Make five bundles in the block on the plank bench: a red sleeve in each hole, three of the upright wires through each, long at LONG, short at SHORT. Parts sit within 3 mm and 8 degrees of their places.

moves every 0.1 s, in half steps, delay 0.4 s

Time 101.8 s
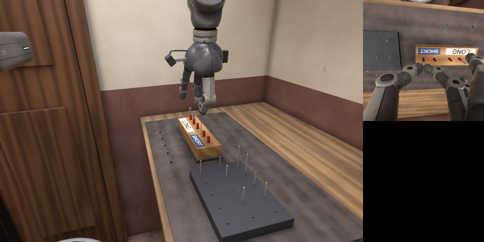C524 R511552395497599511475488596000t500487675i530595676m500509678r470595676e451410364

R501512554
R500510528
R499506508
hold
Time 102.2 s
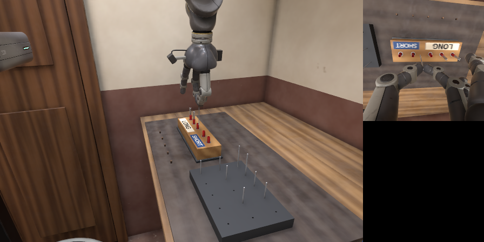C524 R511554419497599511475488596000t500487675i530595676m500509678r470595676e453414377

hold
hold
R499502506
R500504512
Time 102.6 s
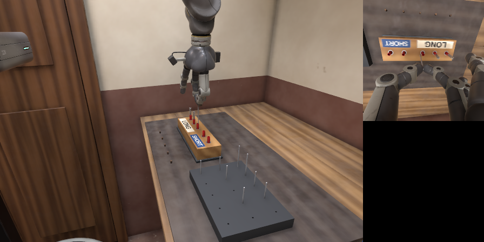C524 R511556425497599511475488596000t500487675i530595676m500509678r470595676e454416382

R500502514
R497502510
R497504506
R500506502
R502508500
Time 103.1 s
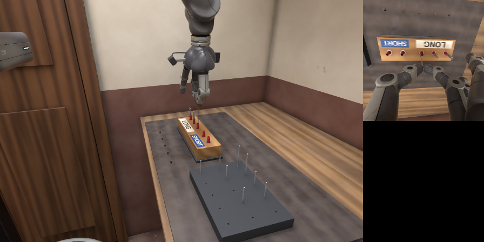C524 R511557426497599512475488596000t500487675i530595676m500509678r470595676e455417383

R500510498
hold
hold
hold
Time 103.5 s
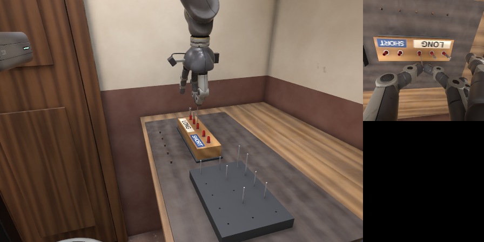C524 R511557428497599512475488596000t500487675i530595676m500509678r470595676e455417384

R500514502
R502530502
R502544500
R500548500t500504498m500493497
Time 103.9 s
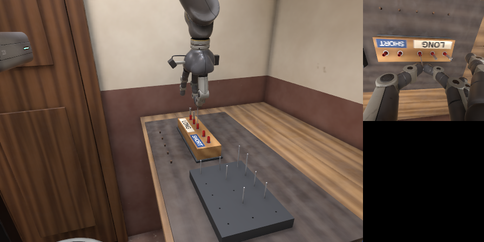C524 R511559427497599512475488596000t500487675i530595676m500509678r470595676e455418384

R500542500t500501499m500498499
R500534500t500499500m500501500
R498520500t500498500m500502500
Rt500497500m500503500
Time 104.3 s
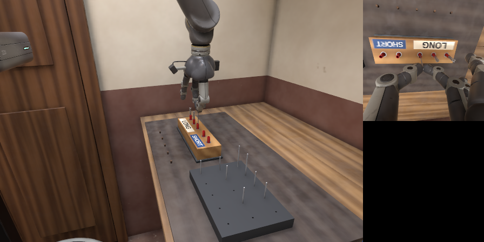C524 R511563428497599512475488596000t500487675i530595676m500509678r470595676e458422385

Rt500496500m500504500
R500498500t500495500i500514493m500506500r500514493
Rt500497500i500520489r500520489
R500496500i500520488r500520488
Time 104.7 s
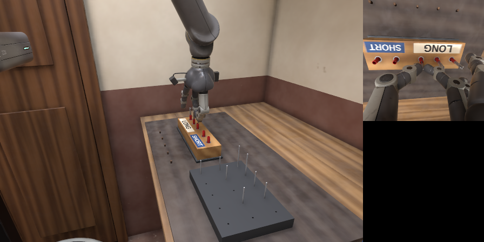C524 R511572428497599512475488596001t500486675i530595676m500510678r470595676e461427386

R500484500i500515489r500515489
R503468494i500511491r500511491
R514458468
R524458440
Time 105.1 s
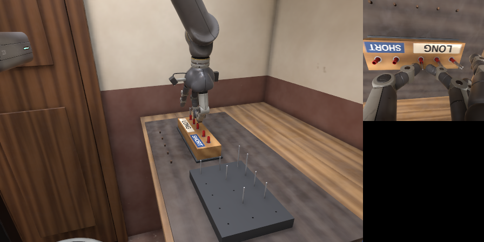C524 R511572428497599512475488596011t500481675i530607670m500516678r470607670e461427386

R533470419i500502498r500502498
R536488408
R538500406
R540506406
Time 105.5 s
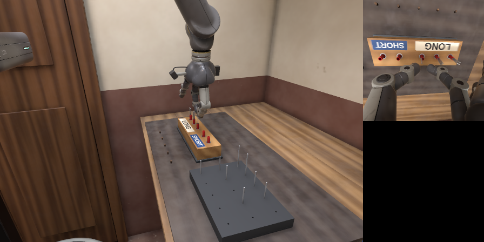C524 R512566425497599512475488596012t500481675i530622659m500517678r470622659e459423383

R539508404
R539510404e510520456
R538508406
R538510406
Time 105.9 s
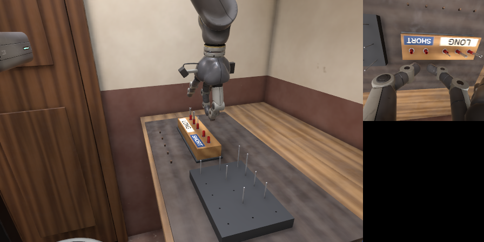C524 R520562406497599512475488596012t500481675i530624657m500517678r470624657e460422371

R538510406
R533512417
R524514438
R515514464
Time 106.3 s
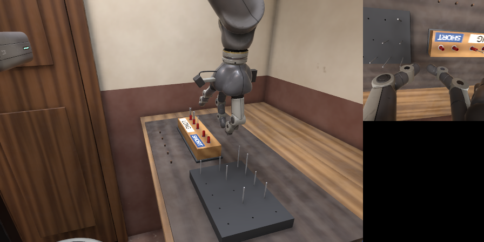C524 R529564384497599512475488596012t500481675i530624657m500517678r470624657e462427360

R508508485
hold
R500500500
hold
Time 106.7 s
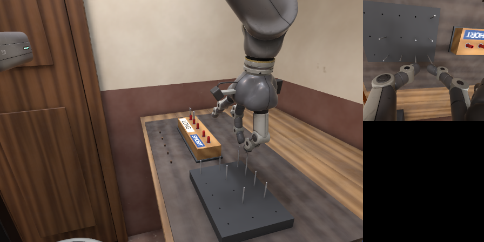C524 R537567366497599512475487596012t500481675i530624657m500517678r470624657e465433350

R500502500
R500510500
R500518500
R500524500
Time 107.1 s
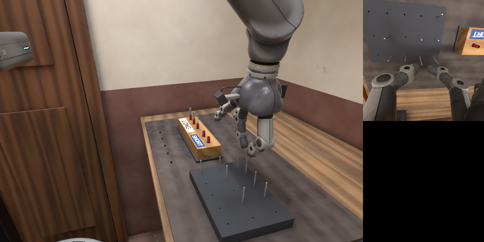C524 R538568364497599512475488596012t500481675i530624657m500517678r470624657e465435350

R500524498
hold
R500502500
Rt500503500m500496500
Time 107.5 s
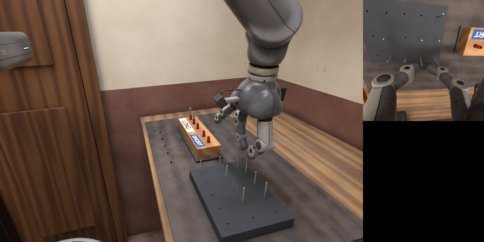C524 R538570364497599512475488596012t500481675i530624657m500517678r470624657e466436350

hold
Rt500504500m500495500
Rt500504500m500495500
Rm500495500
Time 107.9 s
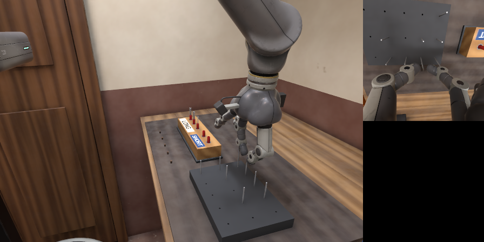C524 R538573364497599512475488596012t500481675i530624657m500517678r470624657e467439350

Rt500504501m500495500
R500498500
R500486500t500501499i500499501m500496498r500499501
R498468500t500503498i500495504m500492496r500496504
